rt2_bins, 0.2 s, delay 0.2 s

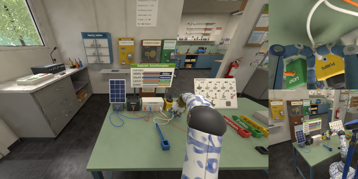R 636 -194 803, 45 1 -89, 79 46 40, 8, tips 0 -10 131, 13 9 132, -10 0 130. Base. Camera 32 150 1328, 90 -1 -45, -1 -100 0

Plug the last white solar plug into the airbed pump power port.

0 131 128 125 128 128 128 255 128 128 128 128 128 128 128 128 128 128 128 128
